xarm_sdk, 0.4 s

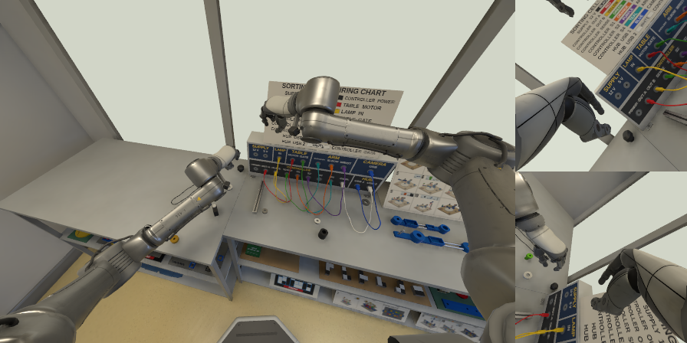R 689 -73 1189, 46 -1 -89, 58 76 29, 17, tips 15 27 134, 17 74 135, 6 47 80, -11 43 71. L 721 80 999, 57 -8 -82, -67 53 -52, 12, tips 15 -31 134, 16 -70 135, 7 -47 81, -11 -43 72. Base. Camera 139 -3 1500, 72 -2 -70, -3 -100 0
right.set_servo_cartesian([689.2, -72.8, 1189.0, 161.8, 21.3, 136.3])
right.set_gripper_position(140)
right.move_thumb(14.7, 26.8, 134.2)
right.move_index(16.6, 73.7, 135.0)
right.move_middle(6.4, 46.5, 79.6)
right.move_ring(-10.6, 43.3, 71.3)
left.set_servo_cartesian([721.0, 79.6, 998.6, -147.8, 14.0, -119.3])
left.set_gripper_position(95)
left.move_thumb(15.3, -30.7, 134.5)
left.move_index(16.3, -69.9, 135.2)
left.move_middle(7.2, -47.0, 80.7)
left.move_ring(-10.8, -43.4, 71.6)
base.move(0.0, 0.0, 0.0)

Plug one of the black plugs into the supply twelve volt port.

right.set_servo_cartesian([690.1, -59.9, 1191.0, 161.0, 14.2, 131.4])
right.set_gripper_position(137)
right.move_thumb(14.4, 27.5, 134.1)
right.move_index(16.4, 73.4, 135.0)
right.move_middle(6.2, 46.7, 79.8)
right.move_ring(-10.6, 43.9, 71.2)
left.set_servo_cartesian([735.7, 121.7, 985.0, -147.7, 2.5, -105.6])
left.move_thumb(15.2, -29.8, 134.5)
left.move_index(16.4, -70.1, 135.4)
left.move_middle(7.1, -46.9, 80.7)
left.move_ring(-10.8, -43.4, 72.3)
base.move(0.0, 0.1, 0.0)
